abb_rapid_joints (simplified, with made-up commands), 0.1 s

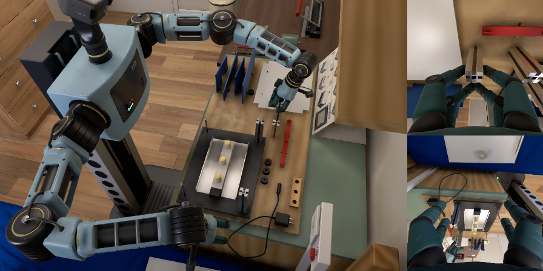R joints 124 77 -119 99 -64 88 15, 442 -347 1006, -3 32 -95, -100 -9 0, 100, tips 18 -58 131, 19 58 131, -19 58 131, -19 -58 131. L joints 91 20 -112 41 -66 95 -71, 554 230 883, -35 0 -94, 1 -100 0, 19, tips 18 16 130, 19 -19 131, -19 -5 130, -19 5 130. Torso joints 672. Base. Camera 588 -615 1793, -23 56 -79, 96 27 -9
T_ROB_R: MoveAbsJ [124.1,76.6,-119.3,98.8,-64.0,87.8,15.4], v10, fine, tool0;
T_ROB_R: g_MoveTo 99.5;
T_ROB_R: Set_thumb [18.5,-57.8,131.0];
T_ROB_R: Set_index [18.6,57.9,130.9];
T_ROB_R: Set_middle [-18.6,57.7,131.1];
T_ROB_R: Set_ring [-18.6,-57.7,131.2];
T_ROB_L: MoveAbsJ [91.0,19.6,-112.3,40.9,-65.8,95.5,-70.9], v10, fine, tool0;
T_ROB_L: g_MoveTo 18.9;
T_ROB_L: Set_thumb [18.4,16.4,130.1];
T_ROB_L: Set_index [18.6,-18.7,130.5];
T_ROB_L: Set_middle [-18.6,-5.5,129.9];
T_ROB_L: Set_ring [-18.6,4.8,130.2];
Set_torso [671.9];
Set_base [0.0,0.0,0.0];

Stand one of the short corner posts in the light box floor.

T_ROB_R: MoveAbsJ [124.2,76.6,-119.4,98.8,-63.9,87.7,15.4], v10, fine, tool0;
T_ROB_R: g_MoveTo 99.3;
T_ROB_R: Set_thumb [18.9,-58.0,130.6];
T_ROB_R: Set_index [18.6,57.9,130.7];
T_ROB_R: Set_middle [-18.6,57.9,131.0];
T_ROB_R: Set_ring [-18.6,-57.9,131.1];
T_ROB_L: MoveAbsJ [92.1,20.0,-112.5,41.8,-65.5,96.0,-70.5], v50, fine, tool0;
T_ROB_L: g_MoveTo 4.3;
T_ROB_L: Set_thumb [18.4,1.4,124.0];
T_ROB_L: Set_index [18.6,6.3,119.7];
T_ROB_L: Set_middle [-18.6,16.7,116.6];
T_ROB_L: Set_ring [-18.6,-17.9,116.3];
Set_base [0.0,0.1,0.0];
